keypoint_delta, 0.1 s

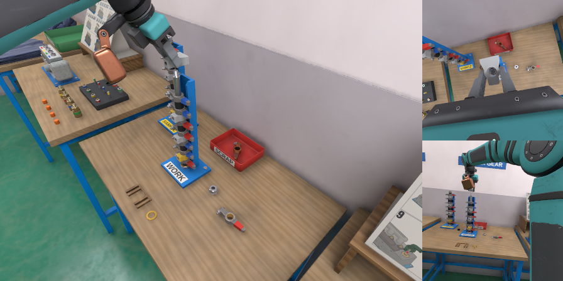R -97 229 577, 38 87 31, 64 -1 -77, 31. Base. Camera 633, 0 65 76, 100 0 0

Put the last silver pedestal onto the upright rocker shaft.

R500506500520499478480500526 B500500500
